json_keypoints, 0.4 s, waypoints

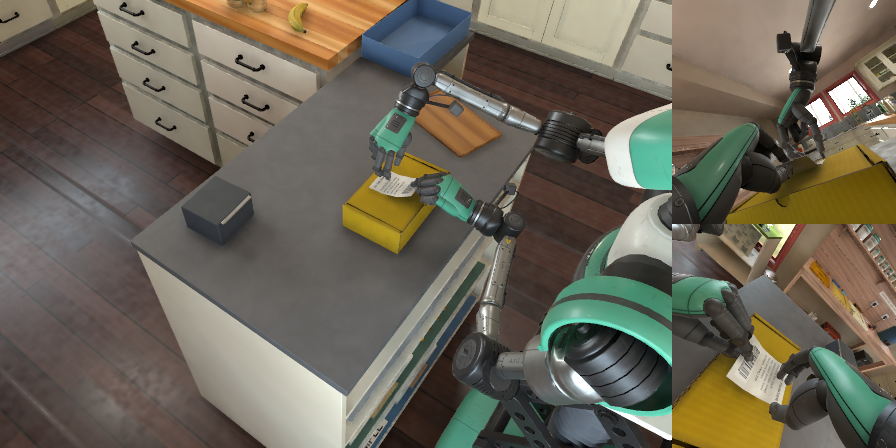R 585 -125 965, 6 -3 -100, 4 100 -2, 33, tips 15 23 125, 24 71 126, 6 70 125, -10 40 66, -21 39 60. L 506 -108 960, 89 7 -44, -42 -19 -89, 0, tips 16 -43 123, 18 -53 125, 6 -45 63, -10 -43 56, -22 -42 51. Base. Camera 125 715 1871, 39 -52 -76, -81 -59 0
{"right": {"points": [578.1, -122.2, 1084.7, 584.2, -151.9, 965.6, 586.2, -98.8, 964.4], "thumb": [15.1, 22.6, 124.7], "index": [24.0, 71.1, 125.7], "middle": [6.0, 70.3, 125.0], "ring": [-9.8, 40.1, 66.3], "little": [-21.4, 39.0, 59.9]}, "left": {"points": [398.6, -116.4, 1012.7, 501.8, -109.6, 950.9, 510.2, -105.9, 968.6], "thumb": [16.0, -43.0, 123.0], "index": [17.9, -52.5, 124.8], "middle": [6.4, -44.7, 62.7], "ring": [-10.1, -42.9, 55.9], "little": [-21.8, -42.1, 51.0]}, "base": [0.0, 0.0, 0.000]}

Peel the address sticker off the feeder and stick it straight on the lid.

{"right": {"points": [578.4, -106.7, 1059.8, 584.5, -136.4, 940.6, 586.8, -82.9, 939.5], "thumb": [15.2, 22.5, 124.3], "index": [24.0, 71.5, 125.9], "middle": [6.0, 70.5, 125.1], "little": [-21.2, 39.0, 59.9]}, "left": {"points": [398.4, -116.7, 1012.6, 501.4, -110.0, 950.6, 510.1, -106.2, 968.8], "thumb": [20.6, -54.7, 117.9], "index": [19.4, -36.2, 117.4], "middle": [6.4, -44.8, 62.7], "ring": [-10.2, -43.2, 55.8], "little": [-21.3, -41.7, 51.3]}, "base": [-0.3, -0.1, 0.000]}
